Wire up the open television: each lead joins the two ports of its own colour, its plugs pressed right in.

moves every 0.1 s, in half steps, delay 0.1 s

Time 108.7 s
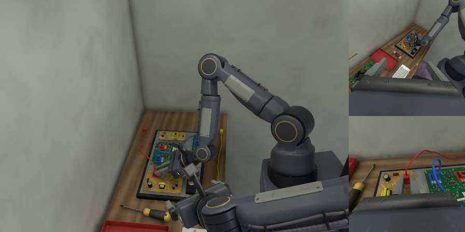C537 R465735468416553513516500599023e525638501 L498652371478561576592487537110e582585317

hold
hold
hold
R507492499503498497503
R514484498508498494500
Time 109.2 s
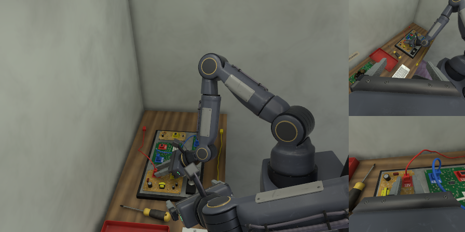C537 R465735468417554513515500599029e525638501 L498652371478561576592487537110e582584317

R522472495517496489500
R523464493521492485500
R522456495524490479500
R516452497527490477500
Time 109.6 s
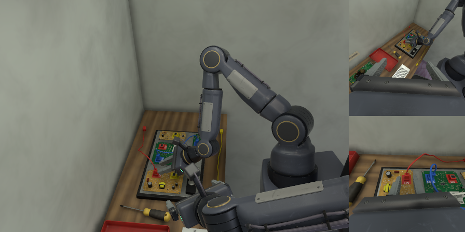C537 R469729467421560516510487599032e526628496 L498652371478561576592487537110e582584317

R504450505529488475500
R495454515527486477500
R488460529527486477500
R487466537526486475500
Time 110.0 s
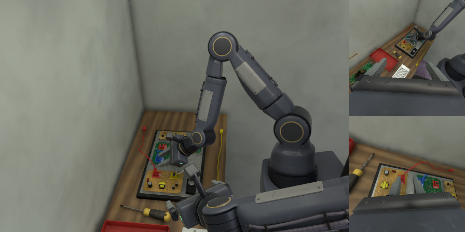C537 R470719469431569522497466594032e531611486 L498652371478561576592487537110e582584317

R484470543525486474500
R483472548525484474500
R483476551523484475500
R485478550520484477500
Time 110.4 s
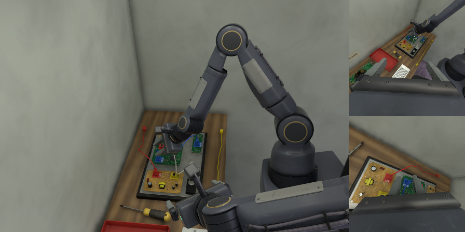C537 R466713478442576529479452585032e536601477 L498652371478561576592487537110e582584317

R486480546519484479500
R487482543517486480500
R488484542517486480500e491496474
R488484542516486481500
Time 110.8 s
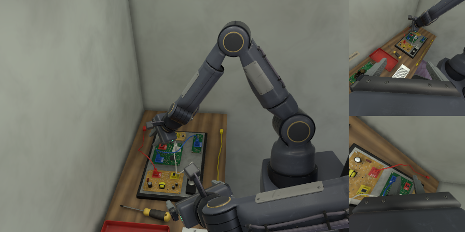C537 R462709488450580533463446576032e536598471 L498652371478561576592487537110e582584317

R488486542516484481500
R488486547516484479500
R488486550515482477500
R486486554516480476500
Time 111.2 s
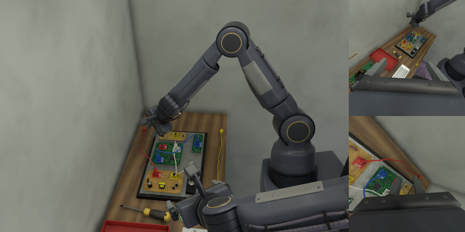C537 R459706498459583537447445564032e536599472 L498652371478561576592487537110e582584317

R484488561518478474500
R482492565518478474500
R482498565516478473500
R482502568516476473500
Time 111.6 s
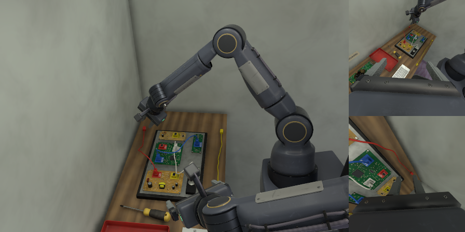C537 R455705511469586541428450549032e534603479 L498652371478561576592487537110e582584317

R483510570516474473500
R486518567515474474500
R488530563515476474500
R490538559515476474500
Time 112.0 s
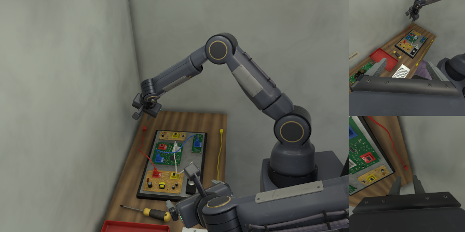C537 R452708525478586546412462529032e529612485 L498652372478561576592487537110e582584317

R491550557513474473500
R493556553513474473500
R496562551513476473500
R496562545512476474500
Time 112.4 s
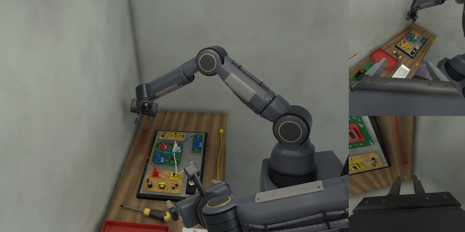C537 R450719537487585551403479509032e522625489 L498652372478561576592487537110e582584317

R497562539510478475500
R499554533510480478500
R500542521507484484500
R502528511505490490500
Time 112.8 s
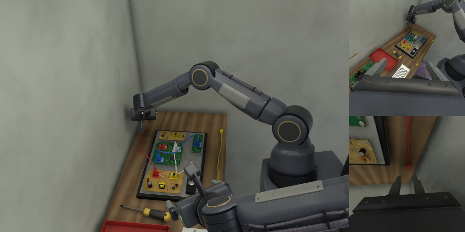C537 R449732545494583555400497493032e516640492 L498652372478561576592487537110e582584317

R501510504
hold
R502496499500500500500
R503498497
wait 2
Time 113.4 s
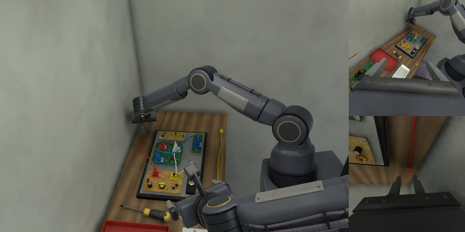C537 R449735546495583556400500490032e515645492 L498652372478561576592487537110e582584317

hold
hold
hold
R502496499
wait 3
R502494499499496498503
R504490499496492498500
R506490500490486498500
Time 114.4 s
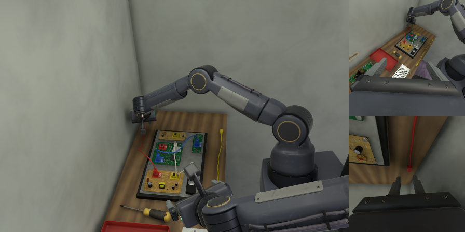C537 R449734546494583555401501488032e515644492 L498652372478561576592487537110e582584317

R504490502483480496500e518492521
R503492503479474494500
R501494502479470494500
R503496503479468494500
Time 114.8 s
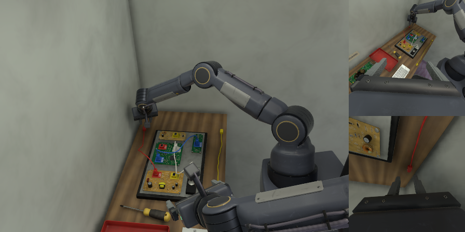C537 R449733547489589543404502472035e519642496 L498652372478561576592487537110e582584317

R500496503479468494500
R498498504481466493500
R498500504482466492500
R498500504484470490500
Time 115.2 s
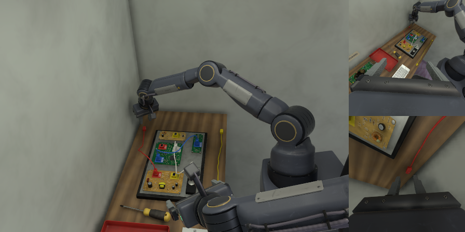C537 R449733548485595526413501450035e524646503 L498652372478561576592487537110e582584317

R496502501488476492500
R496504501492482494500
R497504500495488497500
hold
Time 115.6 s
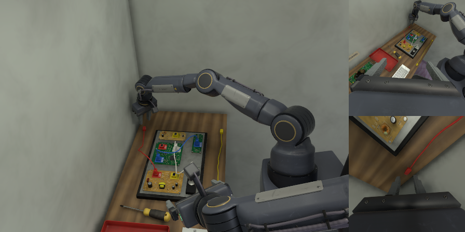C537 R447734549487598516423500437035e522656503 L498652372478561576592487537110e582584317

hold
hold
hold
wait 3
R499500498504504502497
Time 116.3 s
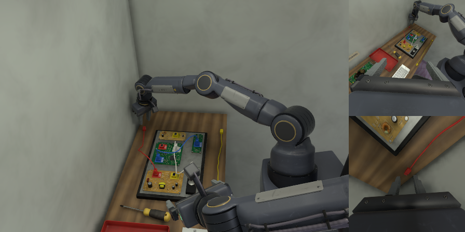C537 R447734549487598515423500436035e522658503 L498652372478561576592487537110e582584317

R499504498508510503500
R499510498514518507500
R499514498518522511500
R497516497519524513500
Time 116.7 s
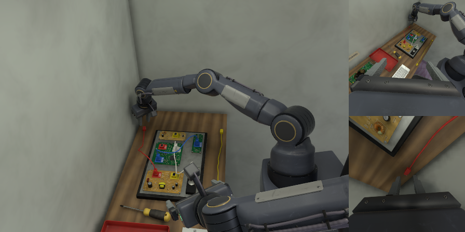C537 R447736549486596523418502443032e522655503 L498652372478561576592487537110e582584317

R499516498518524511500
R499516498518526511500
R499518498516524510500
R499520498512516508500
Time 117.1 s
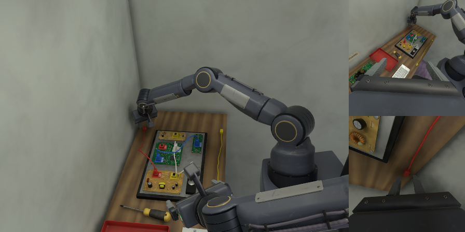C537 R446740549484591539409501459032e521651501 L498652372478561576592487537110e582584317

R500524497507510505500
R503520497
R503514500
R503506500
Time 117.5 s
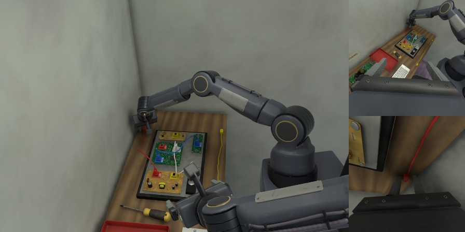C537 R446745549484589543406500465032e518653499 L498652372478561576592487537110e582584317

hold
hold
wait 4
R502498499508502503500
R503498500515502505500e483484477
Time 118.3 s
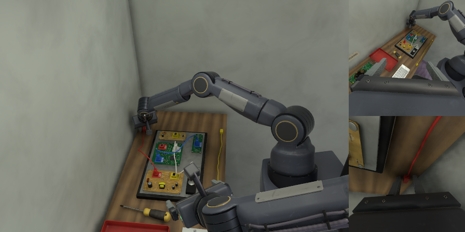C537 R446746549484589543406500465032e518654499 L498652372478561576592487537110e582584317

R502496499518502506500
R502496499515502505500
R502496499508502503500
hold
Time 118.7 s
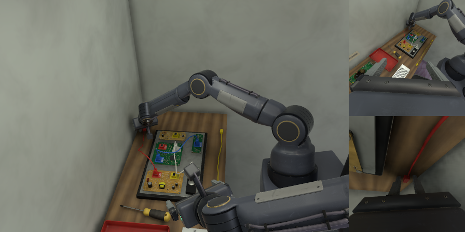C537 R446746549481583553406500467032e515651494 L498653372478561576592487537110e582584317

hold
R502498499500500500468
hold
hold
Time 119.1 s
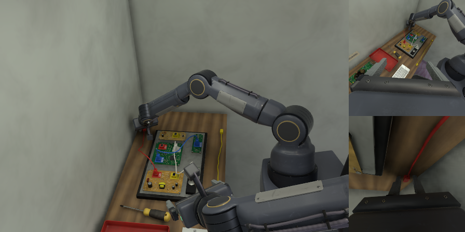C537 R446746549481582554406500467031e515650493 L498652372478561576592487537110e582584317

hold
hold
hold
hold
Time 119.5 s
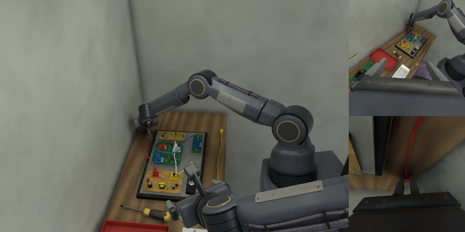C537 R446746549481582554406500467014e515650493 L498652372478561576592487537110e582584317

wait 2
R505486496
R508474494497504503500
R511460488495510507500
R514456485491516511500
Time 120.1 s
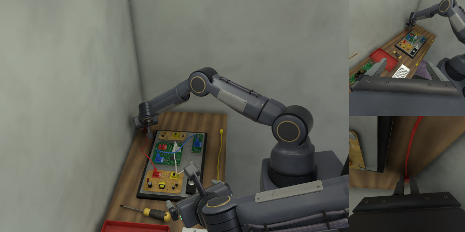C537 R446742548481582554405499469014e515648493 L498652372478561576592487537110e582584317

R515458484486520515500
R517466483482526516500
R517470483480530517500
R516472481480530517500
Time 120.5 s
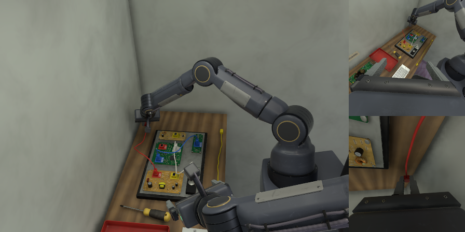C537 R449735545481586548402486486014e519638495 L498652372478561576592487537110e582584317

R517474483483530517500
R517474483483530517500
R517472480482530516500
R517472480480530517500
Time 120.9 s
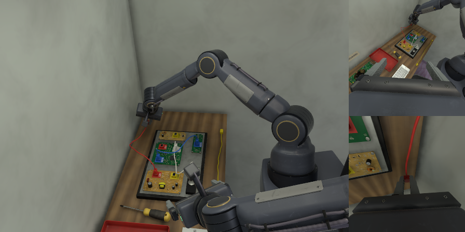C537 R452729541480589541404473511014e524632496 L498652372478561576592487537110e582584317

R517470480480532517500
R517470480483532517500
R517468480483532517500
R516470479482530516500
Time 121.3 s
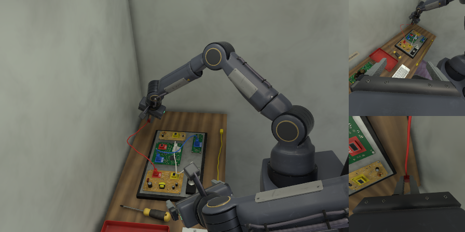C537 R456724537477591534414465536014e529625497 L498652372478561576592487537110e582584317

R516468479482530516500
R517468477483530517500
R516466476482530518500
R516464476480530517500e526466491
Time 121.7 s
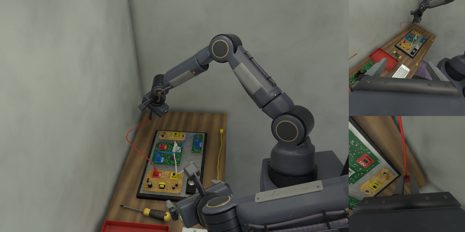C537 R459717533472592528429461559014e534618497 L498652372478561576592487537110e582584317

R517464477482530516500
R516464476482530518500
R516464473483528520500e539472503
R518466472481528521500e545474509
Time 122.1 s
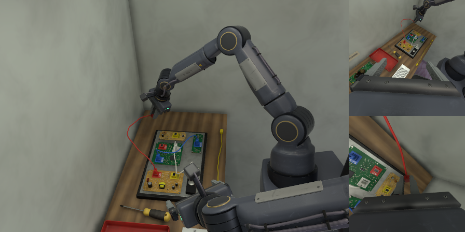C537 R462710528466591522450463578014e540610495 L498652372478561576592487537110e582584317

R519470470480528520500e544476505
R520474467480528520500e537474497
R518486463481526521500e533480498
R517498462481524524500e526484499
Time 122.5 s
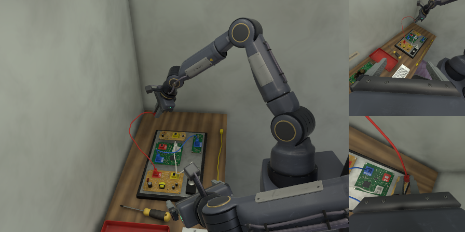C537 R465704522456588517473469591014e550604496 L498652372478561576592487537110e582584317

R515516466481522527500e514494501
R514530470481522527500e499500498
R509540474481520527500
R506544476482520528500
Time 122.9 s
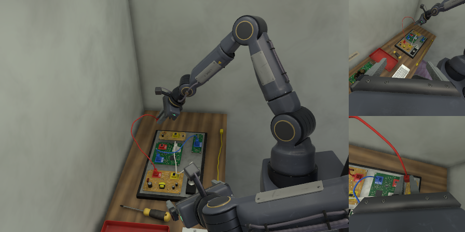C537 R468709515442581514494479598014e553602495 L498653372478561576592487537110e582584317

R506548479482518531500
R506546482482516531500e465538517
R505544488483514530500e468546524
R504540489487510527500e473550531
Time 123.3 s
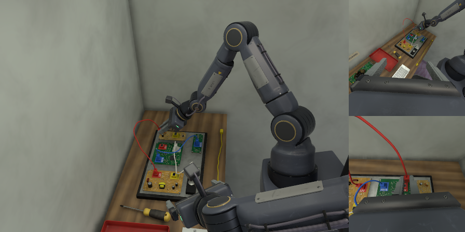C537 R469719511428568512510493599014e546608497 L498652372478561576592487537110e582584317

R505530493491508521500e482544528
R502516496496506514500
R502506499498502507500
R502500499500500503500
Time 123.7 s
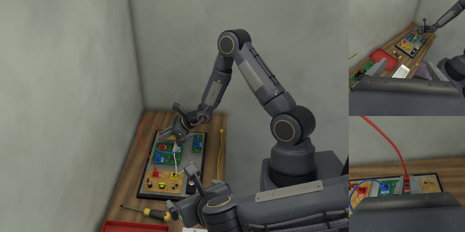C537 R469725510420559513516500599014e542616502 L498652372478561576592487537110e582584317

hold
hold
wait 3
R502504496
R503512495
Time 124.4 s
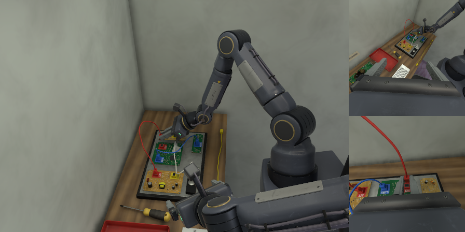C537 R469725510420558513516500599014e542617503 L498652372478561576592487537110e582584317

R503522495499500498500
R503526495
R503526495
R503522497
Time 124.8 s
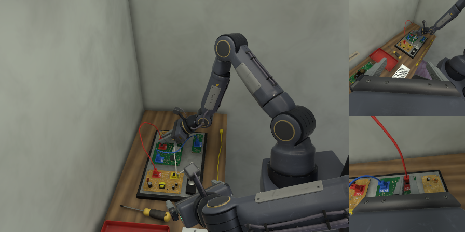C537 R469730509420559512516501599014e540620504 L498652372478561576592487537110e582584317

R502518499
R502516499
R502512499
R502514499
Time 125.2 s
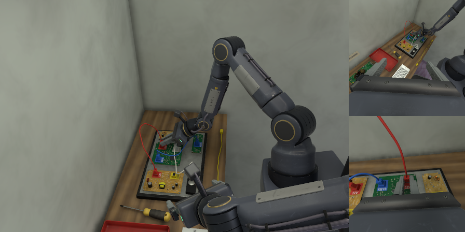C537 R469733509419558513516500599014e538624505 L498652371478561576592487537110e582584317

R502514499
hold
hold
hold
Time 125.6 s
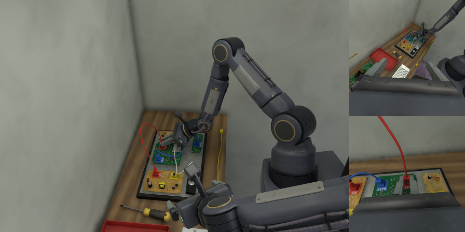C537 R469734509419557513516500599014e537625505 L498653371478561576592487537110e582584317

R499518498
R496524498
R496522498
hold
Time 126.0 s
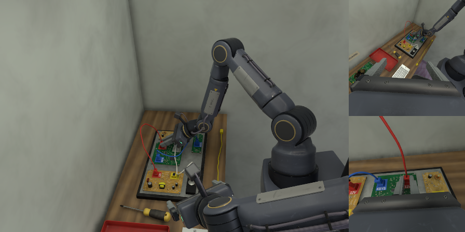C537 R469735509419557513516500599014e537626505 L498652371478561576592487537110e582584317

hold
R499508498
R502498499499498496515
R503496497
hold
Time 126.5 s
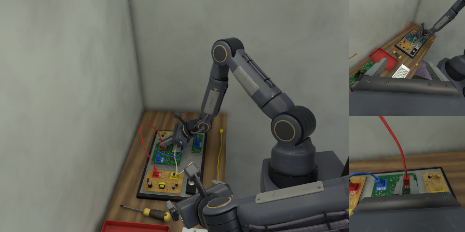C537 R469735509420558513516500599014e537625505 L498653371478561576592487537110e582584317

hold
R502496499
hold
hold
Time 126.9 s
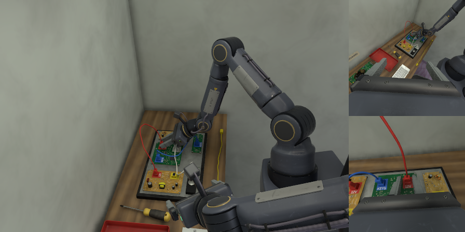C537 R469734508420559512515500599029e537624505 L498652372478561576592487537110e582584317

R510488499
R521474497
R539454493
R552438490
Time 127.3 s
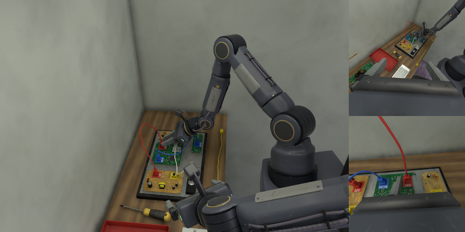C537 R472731508420559512515500599029e539622504 L498652372478561576592487537110e582584317

R563424491e564428482
R569416491e577420473
R567410492500500497500e584414457
R563410494503500495500e587416442
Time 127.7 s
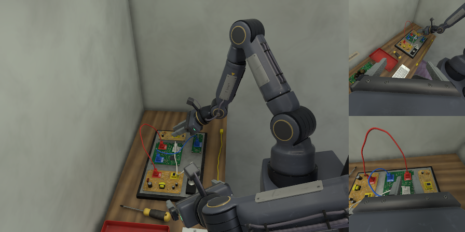C537 R485715506420559512515500599029e552607500 L498652372478561576592487537110e582584317

R554414496504498489500
R546420498505496485500
R535430501507496481500
R528442502507496481500
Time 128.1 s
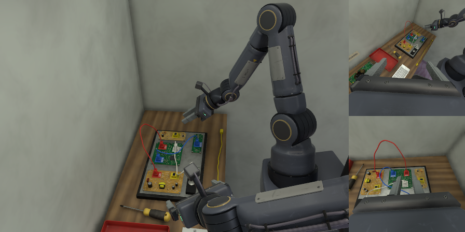C537 R496697506426566513513495599029e570590486 L498652372478561576592487537110e582584317

R520456504507496484500
R515466505507496486500
R512472505505496488500
R512474505504498489500
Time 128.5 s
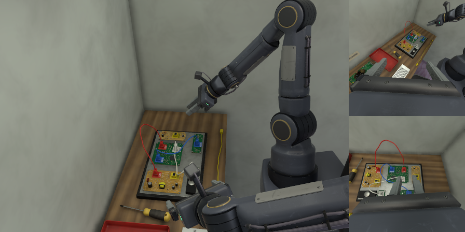C537 R500688506433573515510489599029e580584474 L498652371478561576592487537110e582584317

R514474504504498489500
R515472505505496490500
R521468509505494488500
R527462513507494484500
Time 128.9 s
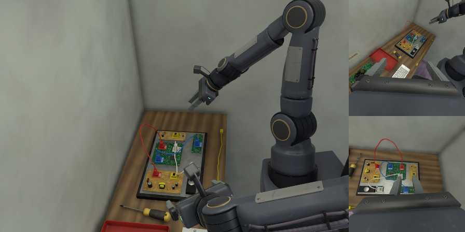C537 R502683508439577516506485599029e584582468 L498652371478561576592487537110e582584317

R538456523510492478500
R549452532512488474500
R556452541515484471500
R563456549517482470500
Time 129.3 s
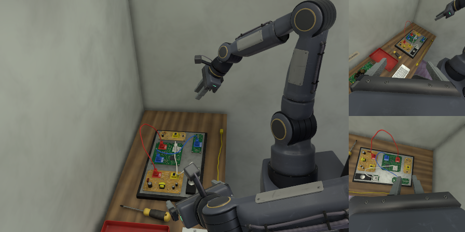C537 R510673513451585518496477597029e586580459 L498652371478561576592487537110e582584317

R565470552515480471500
R564488553515478471500
R560510551515478471500
R556530547515476474500
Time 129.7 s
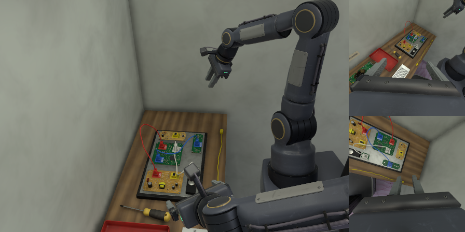C537 R523668524467592522475469592029e586580456 L498652371478561576592487537110e582584317

R548550538513474476500
R537564528513474476500
R528572521513474476500
R523574515513472476500
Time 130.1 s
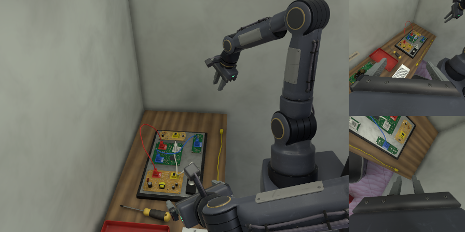C537 R533680532480594526453467582029e583581463 L498652371478561576592487537110e582584317

R518574508512472477500
R515574505512472477500
R511574504510470478500
R508572503510470478500
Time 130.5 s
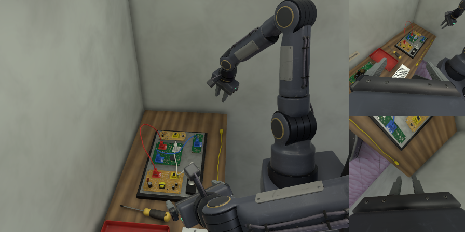C537 R536696534490595531432471567029e580584474 L498652371478561576592487537110e582584317

R508572503510470478500
R508568503510470478500
R508566503510470478500e469536556
R508566503509468477500e467540554
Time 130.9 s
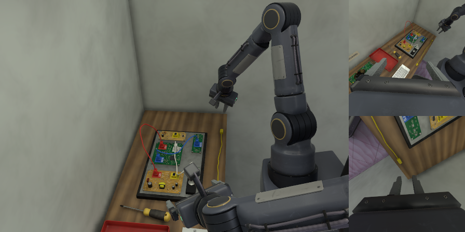C537 R537712535498593536415480548029e574590487 L498652372478561576592487537110e582584317

R508564503507468478500e465542551
R508564503507470478500
R508562503507474481500
R504556502507476484500
